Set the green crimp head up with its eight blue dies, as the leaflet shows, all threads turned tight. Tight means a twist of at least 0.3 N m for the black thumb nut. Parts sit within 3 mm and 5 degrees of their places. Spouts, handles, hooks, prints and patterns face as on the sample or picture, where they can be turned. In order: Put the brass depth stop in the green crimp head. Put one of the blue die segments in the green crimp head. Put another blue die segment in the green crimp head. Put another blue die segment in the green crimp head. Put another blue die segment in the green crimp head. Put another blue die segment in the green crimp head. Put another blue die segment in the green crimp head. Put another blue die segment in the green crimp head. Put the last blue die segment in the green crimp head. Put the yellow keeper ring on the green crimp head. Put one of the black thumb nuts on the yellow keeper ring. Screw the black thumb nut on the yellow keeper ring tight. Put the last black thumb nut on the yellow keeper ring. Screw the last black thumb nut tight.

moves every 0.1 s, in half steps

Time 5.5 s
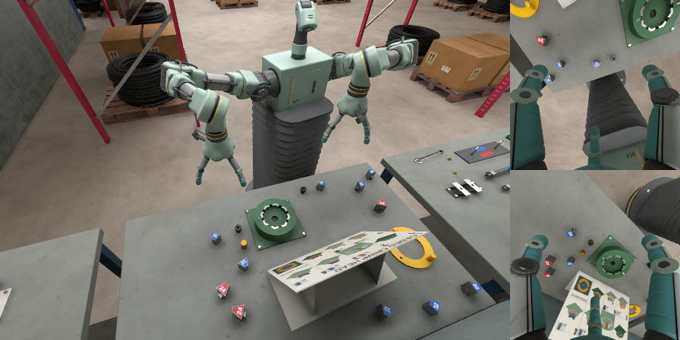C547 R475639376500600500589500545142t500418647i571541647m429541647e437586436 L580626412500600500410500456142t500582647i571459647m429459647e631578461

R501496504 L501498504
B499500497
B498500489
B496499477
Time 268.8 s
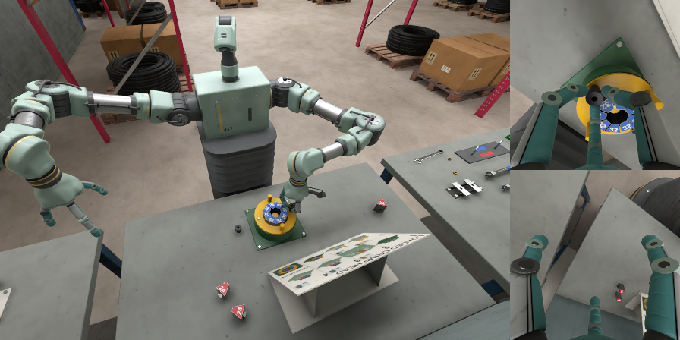C547 R382639337500600500596500530142t500418647i571541647m429541647e354586402 L539689378500600500513500401026t500520647i518490647m481489647e600622412

Lt500496498i494503497m508505497
Lt500488494i483510490m519512490
L499498504t500483490i478513485m525515485
Li479512487
Lt500483491i478512486m524514485
Lt500481490i475513484m526516483
Lt500479488i472515481m528517480
Lt500478487i471515479m529518479
L502498502
hold
L502498502500502500500
L502498502500508500500
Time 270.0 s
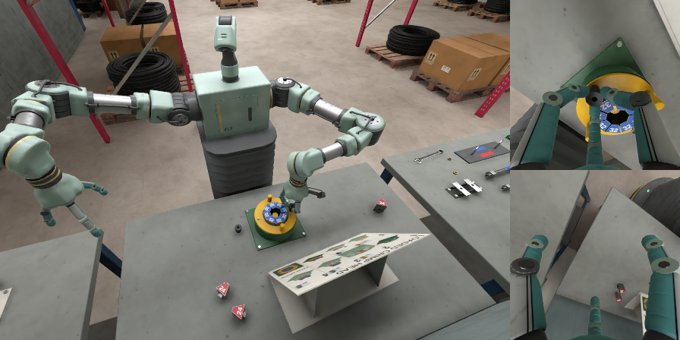C547 R382639337500600500596500530142t500418647i571541647m429541647e354586402 L539690378500600500513500401021t500517646i516492646m483490646e600622412

L502498502500518500500
L502498502500526500500
L501498504500530500500t500481490i474514483m527516482
L499496504500532500500t500485493i480511488m522512487
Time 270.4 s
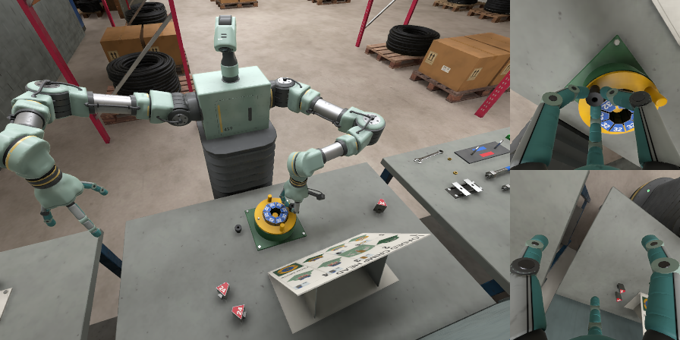C547 R382639337500600500596500530142t500418647i571541647m429541647e354586402 L539690378500600500502500400021t500517646i515490646m482491646e600621412

L499498504500532500500
L499498504500532500500t500484492i480514487m525511486
L499498504500532500500t500481490i478516484m529512483
L499498504500534500500t500479488i476518482m532512480
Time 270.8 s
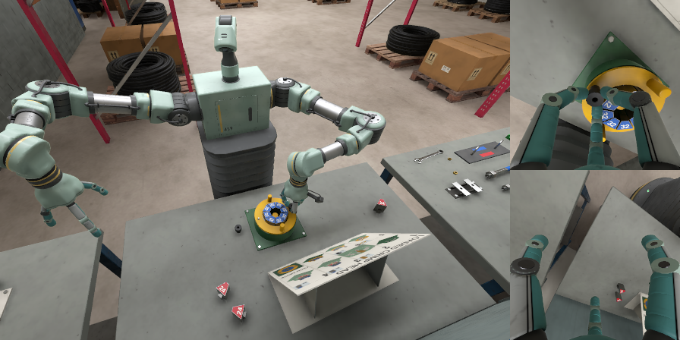C547 R382639337500600500596500530142t500418647i571541647m429541647e354586402 L539690378500600500486500401022t500518646i514489646m481493646e599620412

L499498504500534500500t500478488i475520481m533512479
L499498504500534500500t500478487i476521481m534511479
L499496504500532500500i477522481m535510479
L499496504500524500500i478523481m535508479
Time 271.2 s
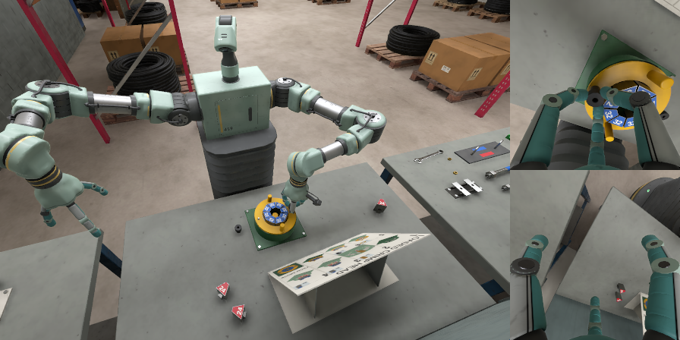C547 R382639337500600500596500530142t500418647i571541647m429541647e354586402 L539690378500600500470500405021t500517645i512487645m480495646e599618412

L499496504500516500500
Li480525481m537506479
hold
Lt499478488i481527481m538504479
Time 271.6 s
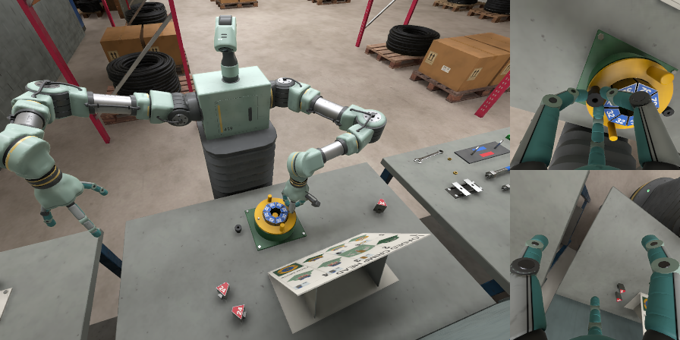C547 R382639337500600500596500530142t500418647i571541647m429541647e354586402 L539690378500600500465500406021t500517645i512487645m480495646e599618412

hold
L499496506500504500500t499477486i479529478m540505475
L499496506500512500500t499475485i478530476m542506473
L499496504500522500500t499475485i478531476
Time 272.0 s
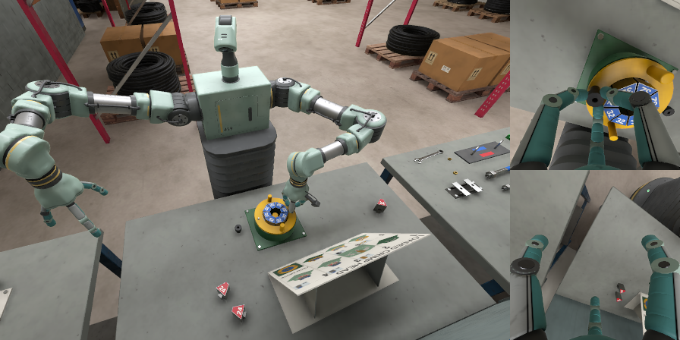C547 R382639337500600500596500530142t500418647i571541647m429541647e354586402 L539690378500600500464500407021t500517645i512487645m480495646e599618412

L499496504500530500500t499475485m542505473
L499496504500534500500t499475485i477531475
L499496504500536500500t499475485i478532475m543504473
L499496504500536500500t498475485
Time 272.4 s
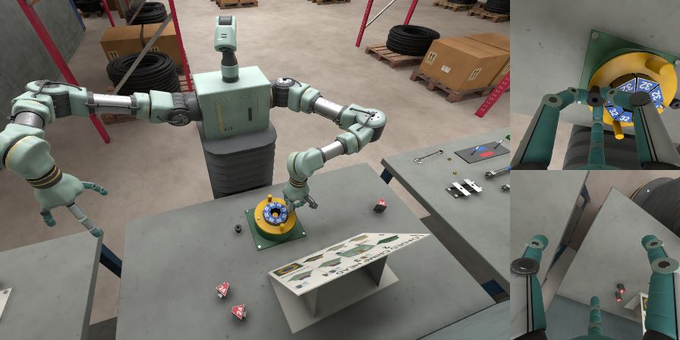C547 R382639337500600500596500530142t500418647i571541647m429541647e354586402 L539690378500600500451500413021t500517645i512487645m480494646e599617411

L499496504500528500500t498475485i478533475m543503473
Lt498475485
Lt498475485i479534475
Lt498475484i479535474m544502472
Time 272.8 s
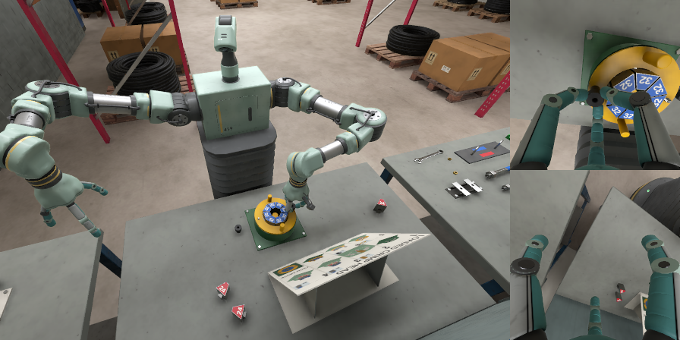C547 R382639337500600500596500530142t500418647i571541647m429541647e354586402 L539690378500600500443501418021t500517645i512487645m480494646e599616411

Lt498475484m544501472
Lt498475485i479535474
Lt498480489i481528480m537503479
L501496504500498500500t499493497i492508496m512503496
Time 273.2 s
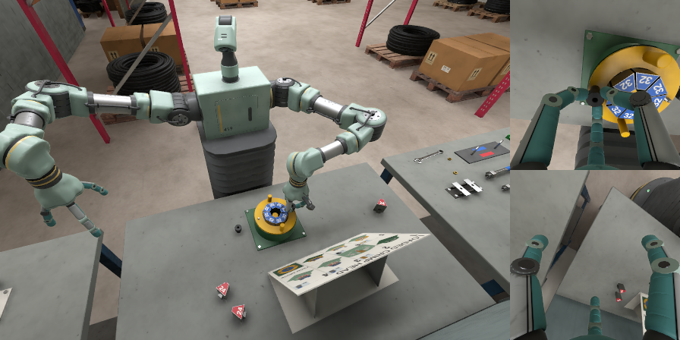C547 R382639337500600500596500530142t500418647i571541647m429541647e354586402 L539690378500600500443501418021t500517645i513488645m481494646e599616411

L501494504500494500500t500501500i500499500m499500500
L501488504t500502500i502499500m498499500
L499480504t500503500i503499500m498497500
L491466502498498500500t500503500i504499500m498497500
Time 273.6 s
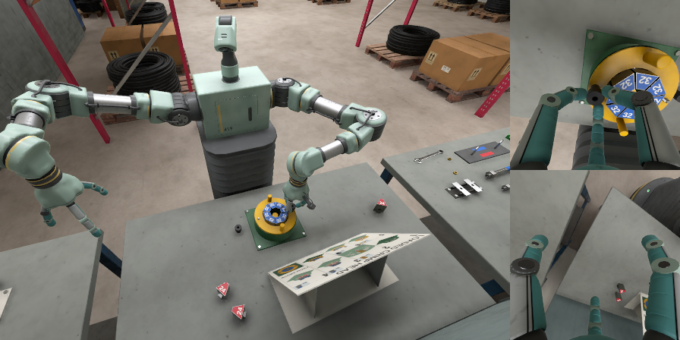C547 R382639337500600500596500530142t500418647i571541647m429541647e354586402 L539689378500600501445501417027t500521646i515486646m478493647e599616411

L480456498498496500500t500508500i509498500m495494500
L451452489500490500500i509499500m497494500
L422456480500484500500i507500500
L383470470500476500500m500497500
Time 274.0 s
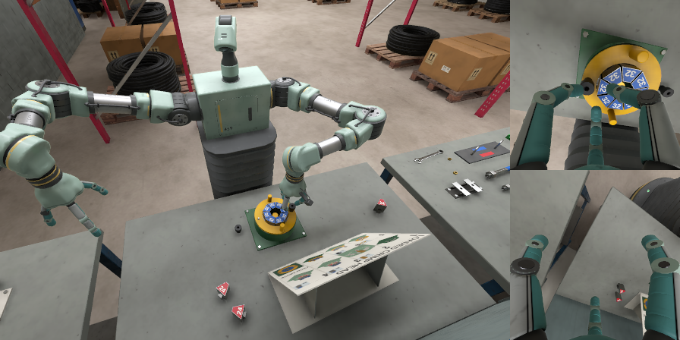C547 R382639337500600500596500530142t500418647i571541647m429541647e354586402 L535683377500600500447500415039t500528646i522485646m475488647e595612408

L356486465500468500500
L337498460500464500500
L331508459500462500500t500500501
L336524462498462502500
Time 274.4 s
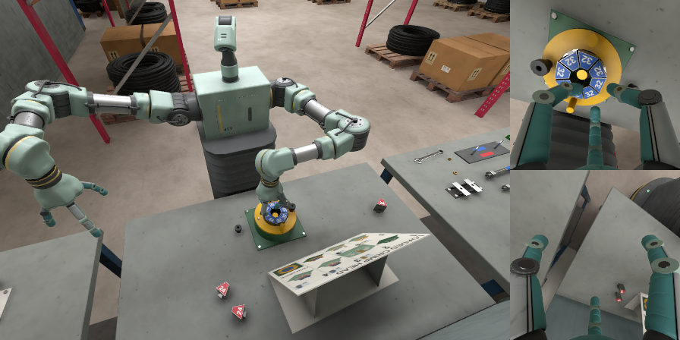C547 R382639337500600500596500530142t500418647i571541647m429541647e354586402 L511681370501600501463501407042t500529646i524485646m475486647e576614394

L350542466498462502500
L375562473498464502500
L400574478498468502500
L432572485500476500500
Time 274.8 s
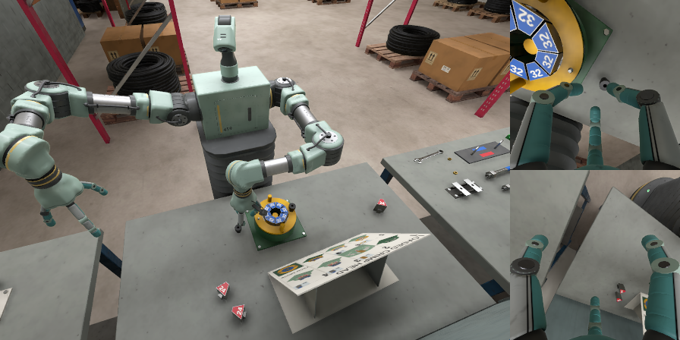C547 R382639337500600500596500530142t500418647i571541647m429541647e354586402 L492687366501600500479501402041t500529647i524485646m475486647e557621386

L457560492500482500500
L478538496
L490520500
hold
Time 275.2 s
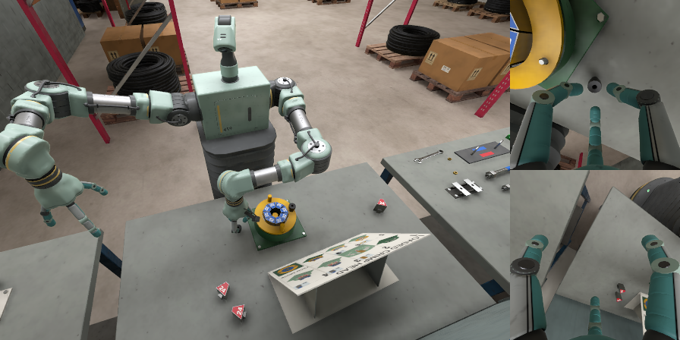C547 R382639337500600500596500530142t500418647i571541647m429541647e354586402 L485697364501600501489501401041t500529647i524485646m475486647e551627385

hold
hold
hold
L502504502
L504512503
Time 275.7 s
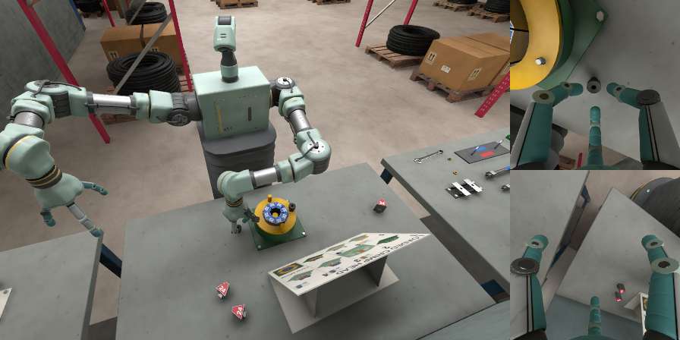C547 R382639337500600500596500530142t500418647i571541647m429541647e354586402 L484697364500600501489501401041t500529647i524485646m475486647e551628385

L504526503
L506538503498500502500
L504544503
L503542505
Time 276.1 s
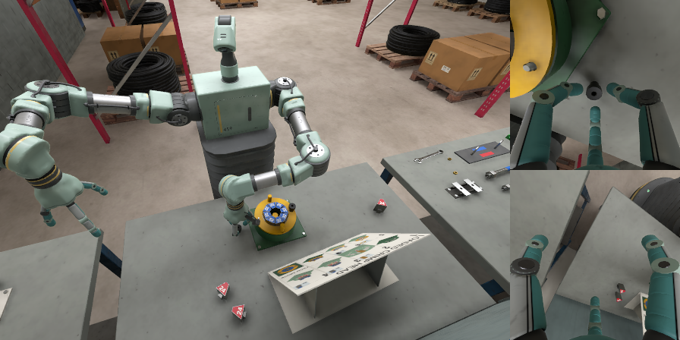C547 R382639337500600500596500530142t500418647i571541647m429541647e354586402 L485703364500600500489500401041t500529647i524485646m475486647e551631385

L502532502
L501522504
hold
hold
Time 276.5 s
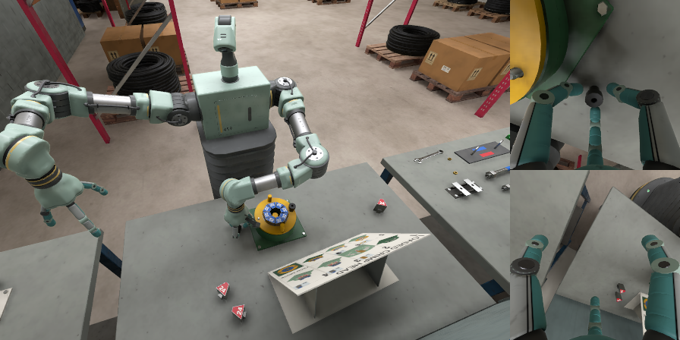C547 R382639337500600500596500530142t500418647i571541647m429541647e354586402 L485707364500600500489500401041t500529647i524485646m475486647e551634386

L502500502
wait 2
Lt500494500i497503501m505502500
hold
Lt500494500i496503500m505502500
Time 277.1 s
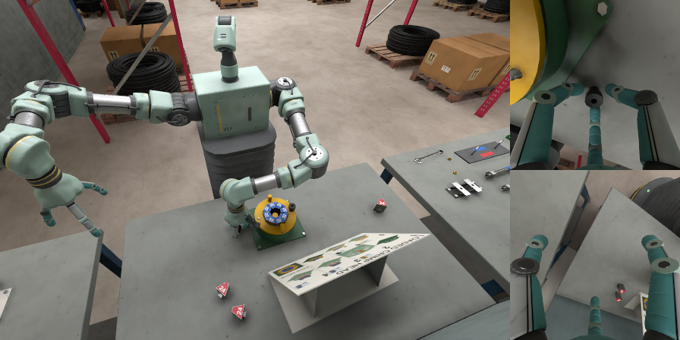C547 R382639337500600500596500530142t500418647i571541647m429541647e354586402 L485707364500600500489500401035t500524647i523487647m478487647e551634386

Lt500494500i495503500m505503500
Lt500494500i495503500m505503500
Lt500494500i495503500
Lt500499500i497501500m501501500
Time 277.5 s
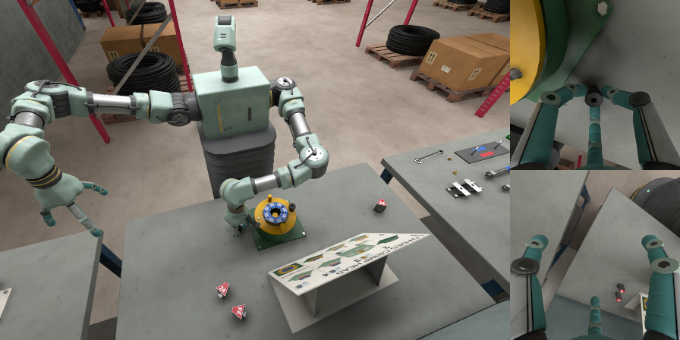C547 R382639337500600500596500530142t500418647i571541647m429541647e354586402 L485707364500600500489500401025t500519647i519489647m482489647e551634386

Lt500487493i483509491m516510491
Lt500475485i469518478m531518478
Lt500467477i461523465m539523465
hold
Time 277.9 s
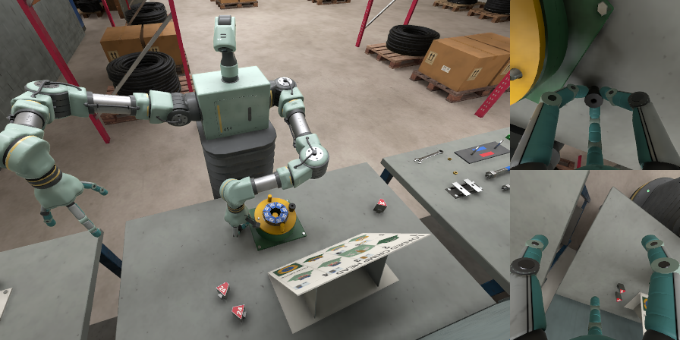C547 R382639337500600500596500530142t500418647i571541647m429541647e354586402 L485707364500600500489500401021t500516646i517490646m484490646e551634386

Lt500469479m538522467
Li462522467
Lt500470480
hold
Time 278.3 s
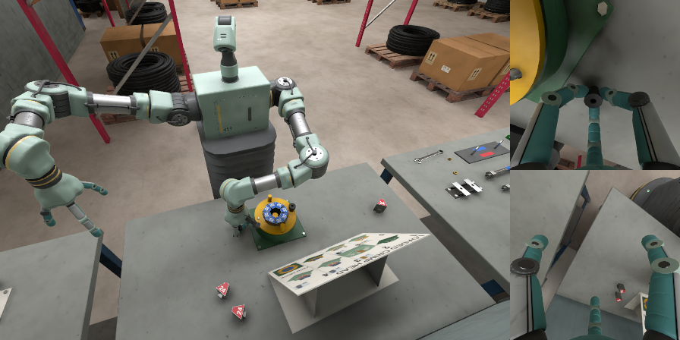C547 R382639337500600500596500530142t500418647i571541647m429541647e354586402 L485707364500600500489500401021t500516645i517490646m484489646e551634386

hold
L502488502
L502478502
L504460503500490500500
L506444503500480500500
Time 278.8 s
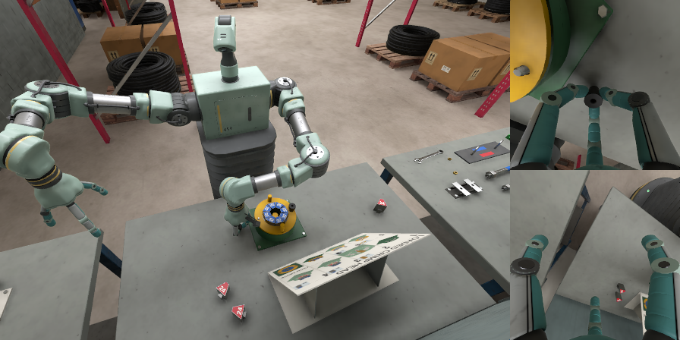C547 R382639337500600500596500530142t500418647i571541647m429541647e354586402 L485705364500600500489500401021t500516645i517490646m484489646e551633386

L511432504500458500500
L515426507500438500500
L519424508500418500500i461521466m537524467
L521426508500406500500
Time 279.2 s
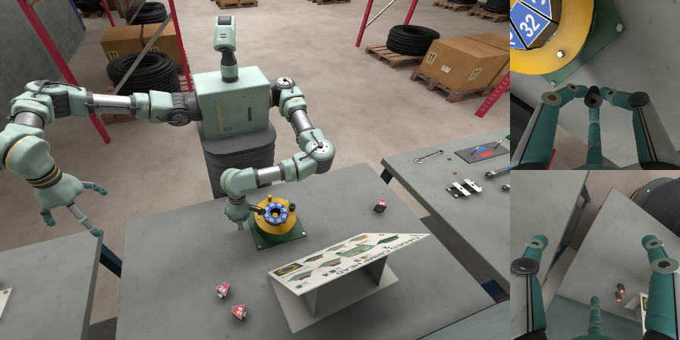C547 R382639337500600500596500530142t500418647i571541647m429541647e354586402 L487694364500600500521500402021t500516645i517490646m484490646e554628386

L523428506500398502500
L525428507502394502500
L529432507502392502500
L533438508502392500500e529500509
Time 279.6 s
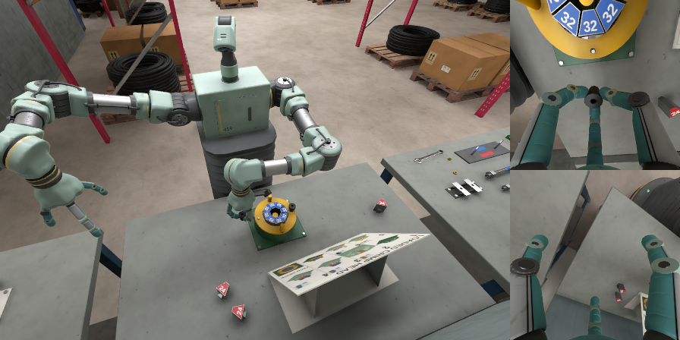C547 R382639337500600500596500530142t500418647i571541647m429541647e354586402 L491684365499600500569501427021t500516645i516490646m483490646e558625386

L541452510502392500500e531506510
L548466513502392500500e540520515
L556484514502390500500e545528519
L561498513500392500500
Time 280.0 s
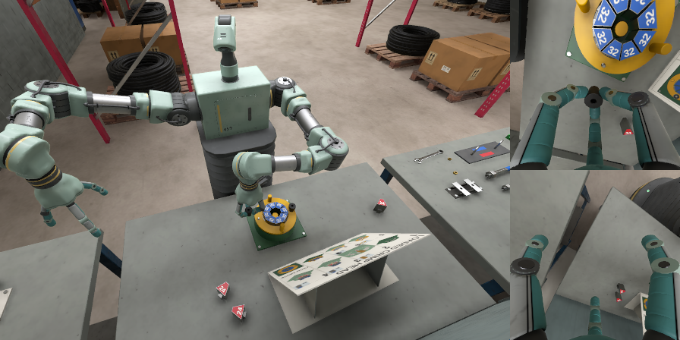C547 R382639337500600500596500530142t500418647i571541647m429541647e354586402 L497679366498600500597502475021t500516645i516490646m483490646e564627389

L557512512500398500500
L549522511502408500500
L537522511502428500500
L525520509502448500500
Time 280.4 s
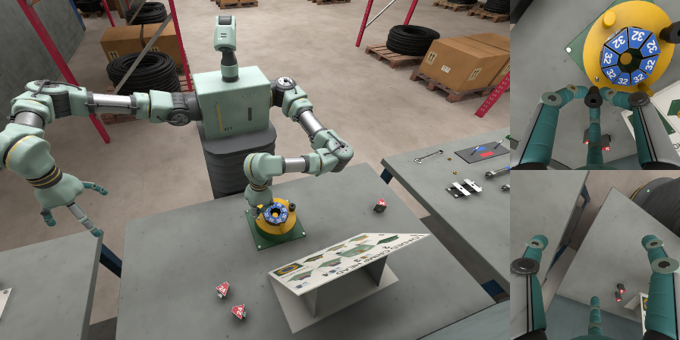C547 R382639337500600500596500530142t500418647i571541647m429541647e354586402 L504681367498600500598502517021t500516645i516490646m483490646e570633392

L515512505500468500500
hold
hold
hold
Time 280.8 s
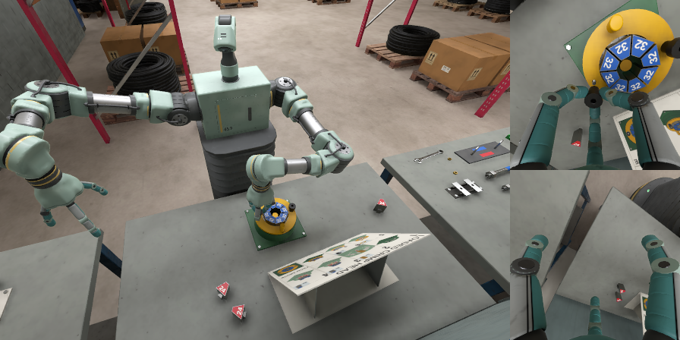C547 R382639337500600500596500530142t500418647i571541647m429541647e354586402 L506683368498600500595502531021t500516645i516490646m483490646e572636393

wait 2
L501498504500498500500
L501500504500494500500i462523466m538522466
L501504504500488500500
L501508504500480500500
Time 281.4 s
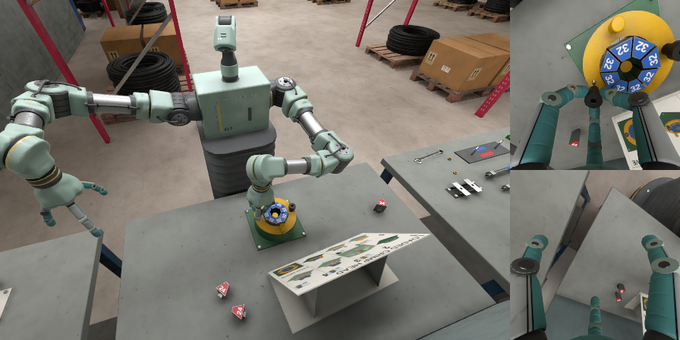C547 R382639337500600500596500530142t500418647i571541647m429541647e354586402 L506683368498600500594502533020t500516645i517490646m484490646e572636393

L499512504500474500500
L499514504500472500500
L499514504500472498500
L499514504500474498500
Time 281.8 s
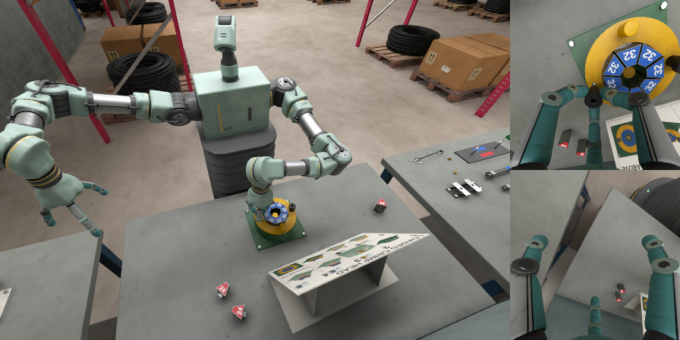C547 R382639337500600500596500530142t500418647i571541647m429541647e354586402 L506686368499600500588501547020t500516645i517490646m484490646e571639394

L501512504500476500500
L501514504500476500500t500471481i461521466m537523467
L502514502500478500500
L502514502500478500500
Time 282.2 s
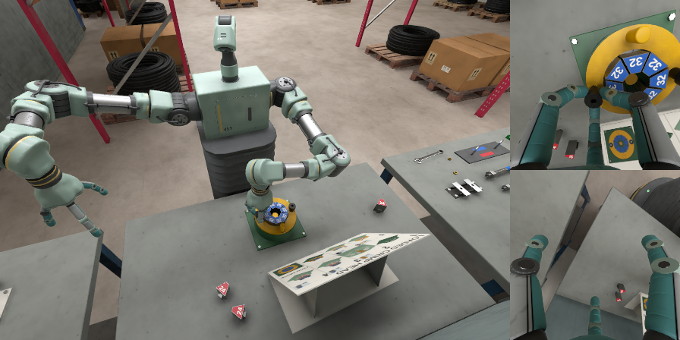C547 R382639337500600500596500530142t500418647i571541647m429541647e354586402 L506688368499600500582501558021t500516645i517490646m484490646e571642394

L502512502498480500500
L502510502498482500500
L502506502
L502498502500502500500
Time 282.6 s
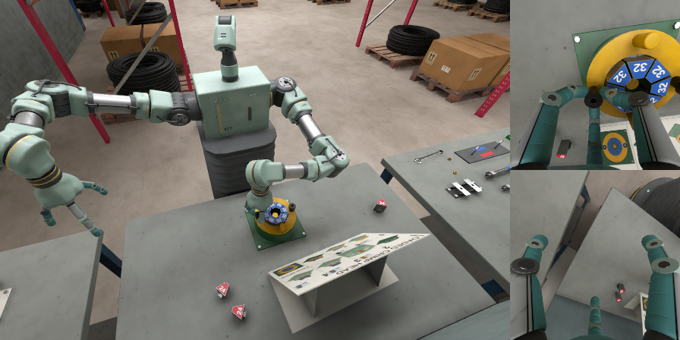C547 R382639337500600500596500530142t500418647i571541647m429541647e354586402 L506690368499600499577501564020t500516645i517490646m484490646e570644394

L502498502500504500500
hold
hold
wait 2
L502498500500544500500
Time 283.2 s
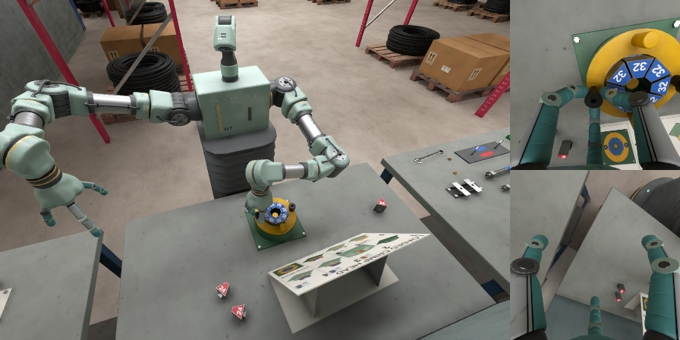C547 R382639337500600500596500530142t500418647i571541647m429541647e354586402 L506690368499600499578501563020t500516645i517490646m484490646e570643394

L500498500500590500500t500475485i466519473m533520474
L500498500500632500500t500478488i469517477m530518478
L500498500498652500500t500481490i472516480m527516481
L500498500498658500500t500482491i474515482m525514483
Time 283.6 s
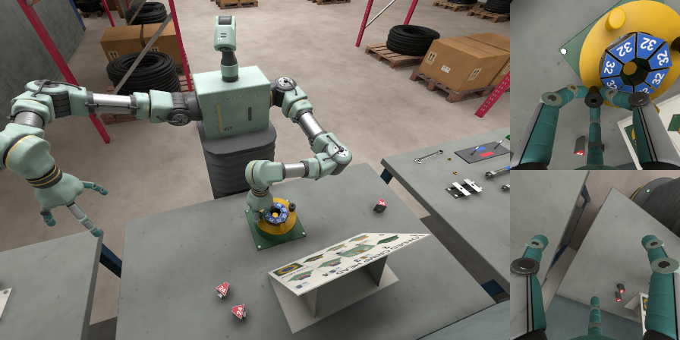C547 R382639337500600500596500530142t500418647i571541647m429541647e354586402 L506690368499600500599501515021t500517646i516490646m483491646e571638393

L500498500498660500500t500483491i476514484m524513485
L500498500500660500500t500484492i477513485m523512486
L500498502500660498500i477512486m522512487
L500498502500662500500t500485492i478511486
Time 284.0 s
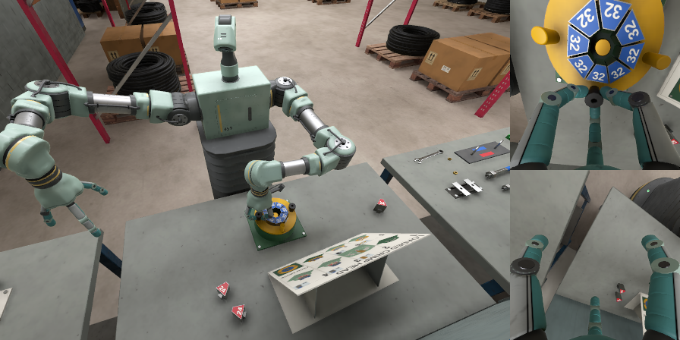C547 R382639337500600500596500530142t500418647i571541647m429541647e354586402 L505690368500600500579500438021t500517646i517490646m483490646e572629392

L500498502500662500500t500485493i478511487m521512488
L500498502500662500500
L502498502500662500500
L502498502500660500500i479511488m521511488
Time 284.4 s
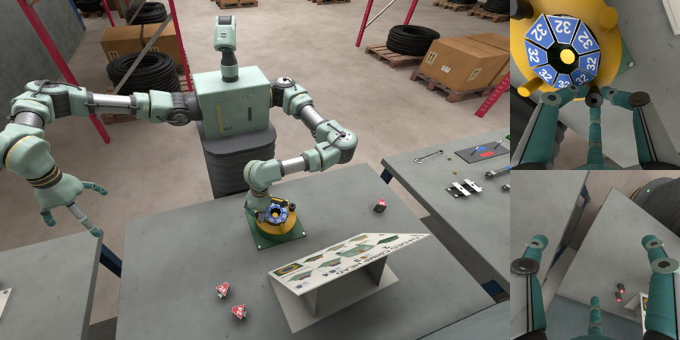C547 R382639337500600500596500530142t500418647i571541647m429541647e354586402 L505690368500600500507500400022t500517646i517490646m483491646e571621391

L502498502500660500500
L502498502500660500500t500486493i480512488e491468496
L502498502500662502500m521510488
L504498503500662502500
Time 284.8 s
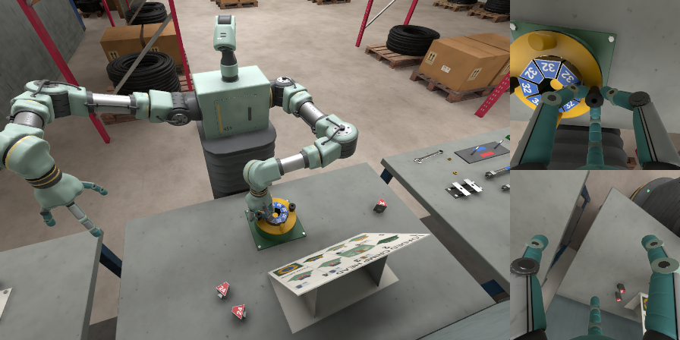C547 R382639337500600500596500530142t500418647i571541647m429541647e354586402 L505690368500600500432500427022t500517646i517490646m483491646e570616391

L504500503500662500500
L504498503500662500500
L504498501500662500500
L504498501500662500500
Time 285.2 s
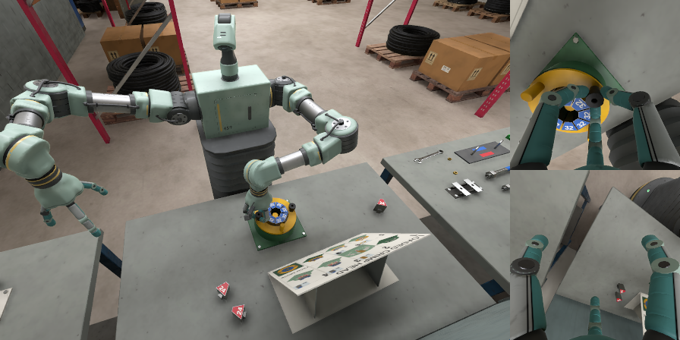C547 R382639337500600500596500530142t500418647i571541647m429541647e353586402 L505690368500600500400500501022t500518646i517491646m483491646e569610391

L504498501500660500500
L504500501500660500500
L504498501500660500500
L502498500500662500500
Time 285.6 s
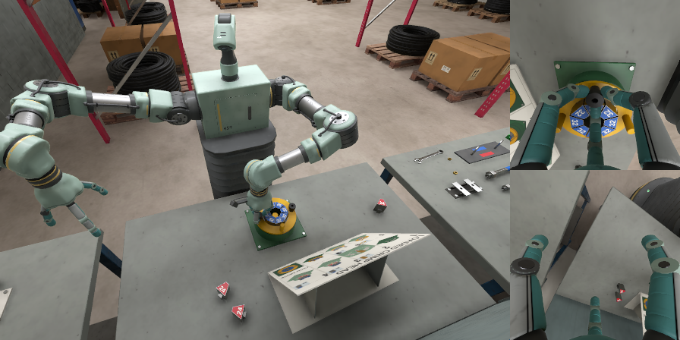C547 R382639337500600500596500530142t500418647i571541647m429541647e354585402 L505690368500600500433500574022t500518646i517491646m483491646e567605391

L502498498500662500500
L502498498500662500500
L502498498500654500500
L502498498500616502500
